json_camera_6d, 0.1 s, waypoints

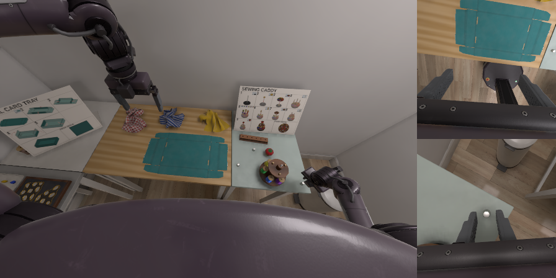R 536 226 745, 30 35 88, 47 75 -46, 31. L -229 -112 489, 0 52 85, 100 4 -3, 110. Base. Camera 821, 0 -52 -85
{"right": {"position": [0.536, 0.226, 0.745], "rotation": [0.829, -0.556, -0.062, 0.470, 0.752, -0.461], "gripper": 0.031}, "left": {"position": [-0.229, -0.112, 0.489], "rotation": [0.048, -0.851, 0.524, 0.999, 0.040, -0.025], "gripper": 0.110}, "base": [0.000, 0.000, 0.000]}

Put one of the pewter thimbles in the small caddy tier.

{"right": {"position": [0.534, 0.225, 0.745], "rotation": [0.831, -0.553, -0.059, 0.470, 0.755, -0.458], "gripper": 0.031}, "left": {"position": [-0.229, -0.112, 0.489], "rotation": [0.048, -0.851, 0.523, 0.999, 0.040, -0.026], "gripper": 0.110}, "base": [0.000, 0.000, 0.000]}
